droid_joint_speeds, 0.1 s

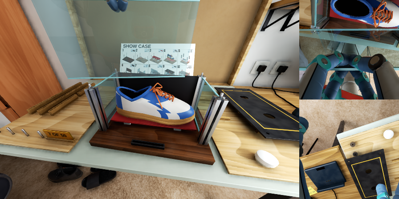R joints 71 85 -45 123 107 -101 10, 362 -334 312, 1 0 -100, 69 73 1, 126, tips 0 -71 123, 96 0 108, 0 71 123, -96 0 109. L joints 102 70 -71 121 -64 94 59, 358 213 348, 0 0 -100, 97 -26 0, 2, tips 0 7 122, 8 0 122, 0 -8 123, -8 0 122. Torso joints 437. Base. Head 28 32. Camera 156 41 292, 76 39 -52, 46 -89 0

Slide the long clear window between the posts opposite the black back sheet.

[0.00, 0.00, 0.00, 0.00, 0.00, 0.00, 0.00, 0.00, 0.000, 0.000, 0.000, 0.000, 0.000, 0.000, 0.000, 0.000, 0.000, 0.000, 0.000, 0.000, 0.10, -0.66, 0.04, -0.19, -0.06, -0.02, -0.10, 1.00, 0.000, 0.000, 0.000, 0.000, 0.000, 0.000, 0.000, 0.000, 0.000, 0.000, 0.000, 0.000, 0.000, 0.000, 0.000, 0.00, 0.00, 0.00]
